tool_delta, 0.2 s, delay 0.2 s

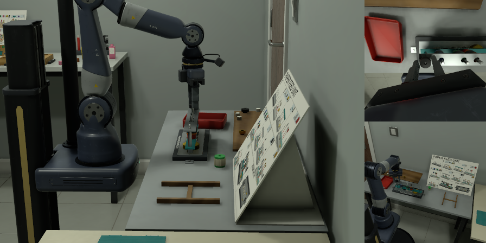R 27 464 1888, 0 100 -1, 22 0 -98, 34. Base. Camera 570, -1 27 96, 100 2 0

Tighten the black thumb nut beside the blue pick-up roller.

R500501500500500424500 B500500500
